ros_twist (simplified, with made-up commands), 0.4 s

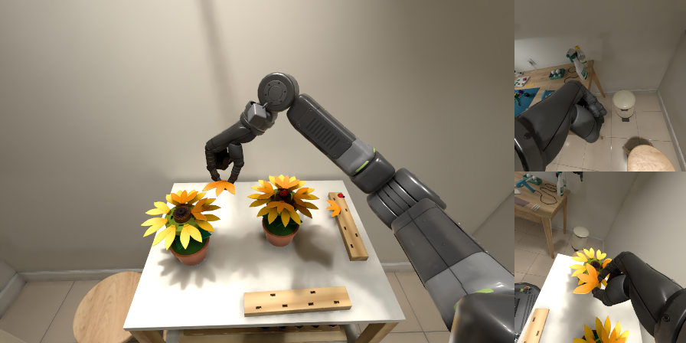R 483 -63 1109, -23 12 -96, 49 87 -1, 3, tips 15 33 124, 16 57 125, 7 44 72, -10 40 64, -22 39 58. L 487 610 1096, 34 4 -94, 15 -99 2, 0, tips 21 -44 80, 18 -47 124, 6 -44 74, -10 -40 67, -22 -39 60. Base. Head -16 39. Camera 77 -22 1465, 74 -22 -64, -28 -96 0

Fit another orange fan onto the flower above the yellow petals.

right_twist: {linear: {x: 0.031, y: 0.183, z: -0.090}, angular: {x: 0.08, y: 0.02, z: 0.57}}
right_gripper: {position: 0.000}
right_thumb: {thumb_x: 0.000, thumb_y: 0.000, thumb_z: 0.000}
right_index: {index_x: 0.000, index_y: 0.000, index_z: 0.000}
right_middle: {middle_x: 0.000, middle_y: 0.000, middle_z: 0.000}
right_ring: {ring_x: 0.000, ring_y: 0.000, ring_z: 0.000}
right_little: {little_x: 0.000, little_y: 0.000, little_z: 0.000}
left_twist: {linear: {x: 0.000, y: 0.001, z: 0.000}, angular: {x: 0.00, y: 0.00, z: 0.00}}
left_gripper: {position: 0.000}
left_thumb: {thumb_x: 0.000, thumb_y: 0.000, thumb_z: 0.000}
left_index: {index_x: 0.000, index_y: 0.000, index_z: 0.000}
left_middle: {middle_x: 0.000, middle_y: 0.000, middle_z: 0.000}
left_ring: {ring_x: 0.000, ring_y: 0.000, ring_z: 0.000}
left_little: {little_x: 0.000, little_y: 0.000, little_z: 0.000}
cmd_vel: {linear: {x: 0.000, y: 0.000}, angular: {z: 0.000}}
head: {pan: 0.00, tilt: 0.00}
